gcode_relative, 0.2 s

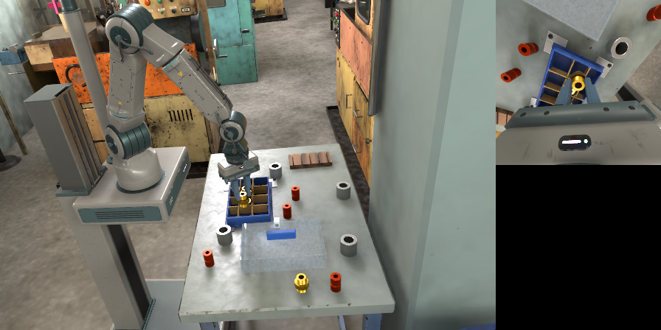R 414 -110 99, 0 0 -100, -83 -56 0, 25. Base. Camera 598 -1079 796, -14 84 -52, 99 9 -11

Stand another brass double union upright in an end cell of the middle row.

G91 G1 X0.0 Y0.2 Z-5.7 A0.0 B0.0 C0.0 S17.9
